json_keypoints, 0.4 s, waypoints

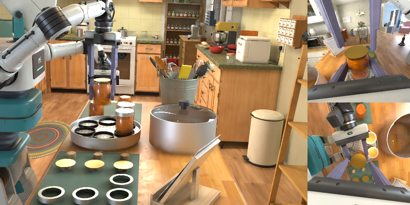R 406 -85 283, 0 0 -100, 92 -40 0, 84. L 406 -105 200, 0 -94 -34, -100 -1 0, 71. Camera 496 -1515 561, 8 96 -26, 100 -7 5
{"right": {"points": [406.5, -85.3, 402.6, 358.5, -64.7, 282.8, 453.4, -106.2, 282.3]}, "left": {"points": [405.3, 7.6, 241.6, 360.3, -105.4, 200.4, 451.5, -104.9, 200.4]}}

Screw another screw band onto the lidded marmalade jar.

{"right": {"points": [421.6, -159.5, 412.5, 369.7, -148.6, 292.4, 474.3, -169.7, 292.6]}, "left": {"points": [405.0, 7.8, 242.5, 365.0, -105.2, 201.3, 446.3, -104.7, 201.3]}}
